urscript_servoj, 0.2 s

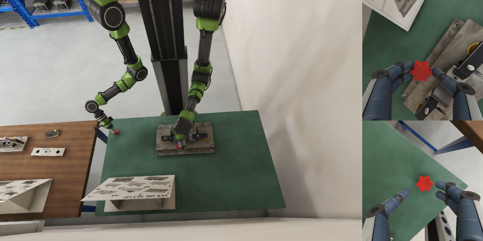R joints 51 -11 100 40 -90 89, 331 -416 932, 0 1 -100, -77 -64 -1, 52, tips 0 -35 145, 12 34 146, -12 34 146. L joints -21 7 93 24 -108 51, 494 34 992, 32 -1 -95, -84 -46 -28, 34, tips 0 26 145, 12 -25 146, -12 -26 146. Torso joints 830. Base. Camera 868 90 1997, -48 -3 -88, 4 100 -6
servoj([0.8909, -0.1856, 1.7492, 0.7040, -1.5779, 1.5555]) # right
rq_move(151) # right
set_thumb([0.000, -0.035, 0.145]) # right
set_index([0.012, 0.034, 0.146]) # right
set_middle([-0.012, 0.034, 0.146]) # right
servoj([-0.3612, 0.1241, 1.6145, 0.4208, -1.8935, 0.8816]) # left
rq_move(186) # left
set_thumb([0.000, 0.026, 0.145]) # left
set_index([0.012, -0.025, 0.146]) # left
set_middle([-0.012, -0.026, 0.146]) # left
set_torso([0.830])
set_base([0.000, 0.000, 0.0000])

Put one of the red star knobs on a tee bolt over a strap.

rq_move(150) # right
set_thumb([0.000, -0.034, 0.145]) # right
set_index([0.012, 0.033, 0.146]) # right
servoj([-0.3077, 0.0798, 1.6892, 0.5033, -1.8692, 1.0706]) # left
rq_move(216) # left
set_thumb([0.000, 0.013, 0.141]) # left
set_index([0.012, -0.015, 0.144]) # left
set_middle([-0.012, -0.015, 0.144]) # left
set_base([0.000, 0.000, -0.0003])
